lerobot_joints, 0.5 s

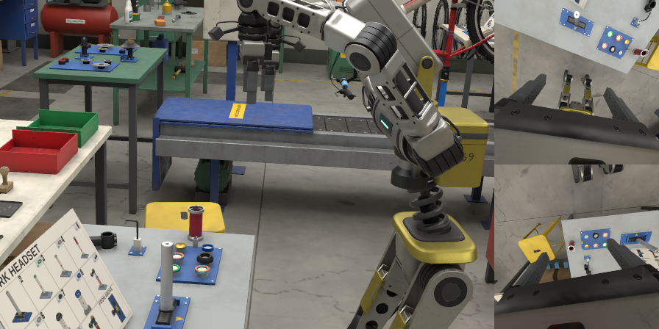R joints -20 137 38 101 -46 90 -145, 383 -263 1204, 0 0 -100, 0 100 0, 110. L joints 144 12 -125 61 -36 101 -142, 461 105 1285, 0 0 -100, 0 -100 0, 110. Torso joints 437. Base. Camera 602 1762 1662, -8 -95 -31, -100 7 5
{"right_j1.pos": -19.5, "right_j2.pos": 136.6, "right_j3.pos": 38.5, "right_j4.pos": 101.3, "right_j5.pos": -45.7, "right_j6.pos": 90.2, "right_j7.pos": -144.7, "right_grip.pos": 100, "left_j1.pos": 143.6, "left_j2.pos": 11.8, "left_j3.pos": -125.3, "left_j4.pos": 61.3, "left_j5.pos": -36.3, "left_j6.pos": 101.2, "left_j7.pos": -142.1, "left_grip.pos": 100, "t1.pos": 436.5, "forward.pos": 0.0, "left.pos": 0.0, "turn_left.pos": 0.0}

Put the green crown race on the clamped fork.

{"right_j1.pos": -19.1, "right_j2.pos": 136.4, "right_j3.pos": 38.5, "right_j4.pos": 101.6, "right_j5.pos": -45.6, "right_j6.pos": 90.3, "right_j7.pos": -144.5, "right_grip.pos": 100, "left_j1.pos": 144.0, "left_j2.pos": 12.0, "left_j3.pos": -125.2, "left_j4.pos": 61.8, "left_j5.pos": -36.2, "left_j6.pos": 101.2, "left_j7.pos": -141.8, "left_grip.pos": 100, "t1.pos": 436.5, "forward.pos": 115.5, "left.pos": 0.0, "turn_left.pos": 0.0}
